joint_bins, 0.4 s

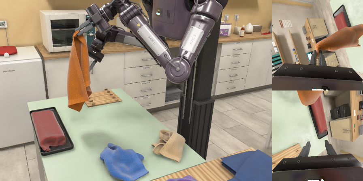R joints -19 4 22 126 -53 -65 -40, 438 -289 1060, 58 0 -82, 80 -18 57, 50. L joints 27 9 -43 124 -13 -85 -62, 511 -54 1296, 78 -31 -55, -42 40 -82, 6. Torso joints 941. Base. Camera 797 1032 1482, -42 -82 -38, -89 45 2

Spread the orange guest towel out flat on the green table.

128 128 128 128 128 128 128 115 126 121 140 118 124 134 119 14 128 114 125 128
